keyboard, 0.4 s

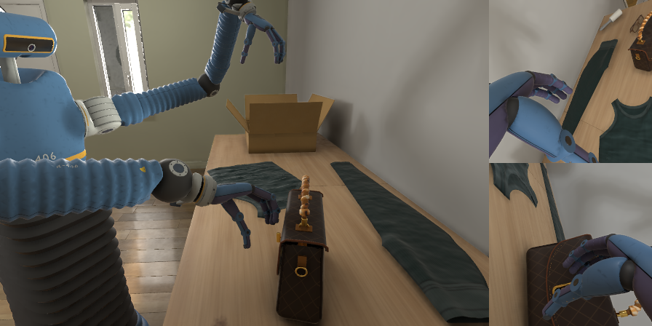R 24 353 532, 53 84 -12, 70 -35 63, 65, tips 15 1 143, 23 81 142, 6 81 142, -10 82 138. L 52 -31 988, 0 100 0, -85 0 52, 116, tips 15 27 139, 23 -110 142, 6 -110 142, -10 -111 137. Camera 1267, -1 33 94, 100 2 0

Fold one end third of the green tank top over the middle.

R> a36 r16 w18 k1 q2 j2 L> d19 f54 s14 e3 x4 thumb 0 -6 2 index 0 4 1 middle 0 5 0 ring 0 5 0
